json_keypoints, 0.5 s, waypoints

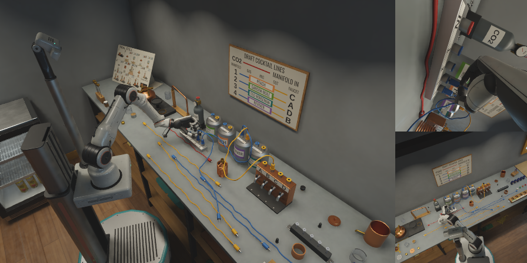R 659 299 894, 60 -76 -26, 78 63 -5, 0, tips 25 54 153, 26 78 155, 9 61 102, -14 57 91, -30 56 82. Base. Camera 394 -1117 2029, 14 78 -61, 97 -22 -6
{"arm": {"points": [586.9, 389.6, 925.0, 651.1, 292.3, 894.8, 666.6, 304.8, 893.9], "thumb": [24.5, 54.0, 152.9], "index": [26.3, 77.9, 155.0], "middle": [8.7, 61.4, 101.9], "ring": [-14.3, 57.2, 91.2], "little": [-30.1, 55.6, 81.9]}, "base": [0.0, 0.0, 0.000]}

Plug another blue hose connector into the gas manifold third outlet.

{"arm": {"points": [586.0, 389.2, 921.1, 650.0, 291.8, 890.9, 665.7, 304.4, 890.0], "thumb": [26.0, 64.1, 149.0], "index": [28.2, 68.4, 150.7], "middle": [8.9, 61.5, 93.1], "ring": [-14.1, 58.1, 83.4], "little": [-29.9, 57.6, 75.3]}, "base": [0.1, -0.2, 0.000]}
